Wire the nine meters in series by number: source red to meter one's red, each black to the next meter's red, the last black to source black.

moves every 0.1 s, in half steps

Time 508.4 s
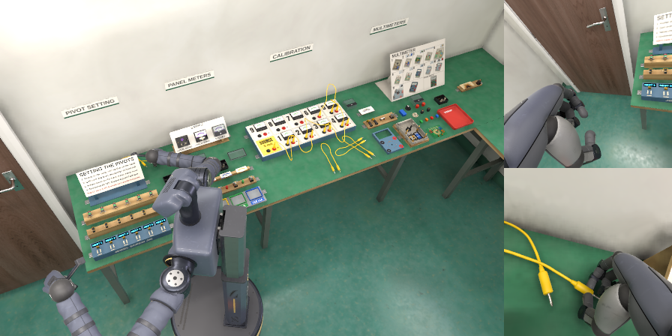C553 R377965601492600500504500600000t518536605i519556607m506544567r491540559l479539554e460915559 L340871391510598518588500453011t517472606i517435607m506457574r490460566l479461560e404854313

R500496500m500500497r499501498l500501498
R500488500
R502478502
R502468504t503519489i504480486m500501498r500501499l500501499
R502452508
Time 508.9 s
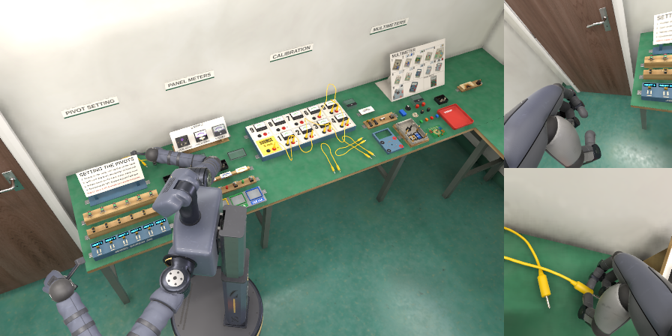C553 R377962601492600500504500600000t518536605i519556607m506544564r490541557l479540552e460914560 L340871391510598518588500453011t517472606i517435607m506457574r490460566l479461560e404854313

R500438512
R502426510r500501499e502472524
R504416506e502468526
R508412500e502470522
R510410496e500472520
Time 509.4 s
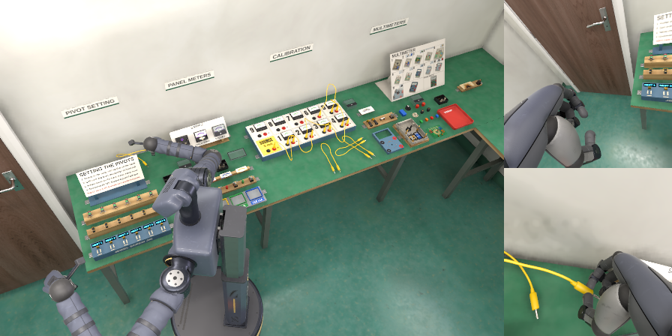C553 R378941603492600501504500600000t518536605i519556607m506545563r490542556l478541551e460907566 L340871392510598518588500453011t517472606i517435607m506457574r490460566l479461560e404854313

R508408496500498502500e498470520
R502406494500496502500
R492404488502488504500
R480404484504480506500
R464408478504476510500
